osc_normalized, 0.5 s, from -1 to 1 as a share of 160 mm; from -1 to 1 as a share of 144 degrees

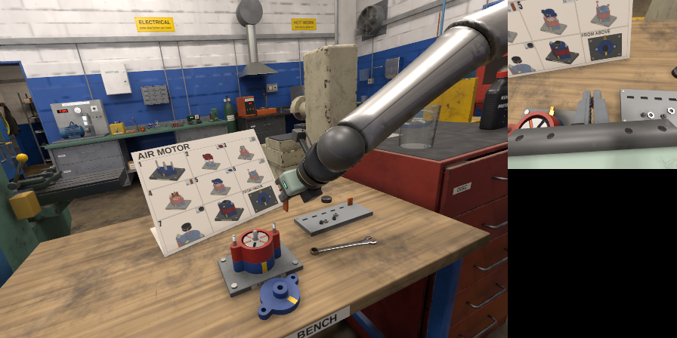R 490 -421 131, 28 -70 -65, -93 -36 -1, 4. Base. Camera 623 102 377, -11 -95 -29, -98 15 -11

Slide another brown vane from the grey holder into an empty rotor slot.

[0.446, 0.276, 0.092, 0.048, 0.002, -0.211, 1.00, 0.000, 0.000, 0.000]
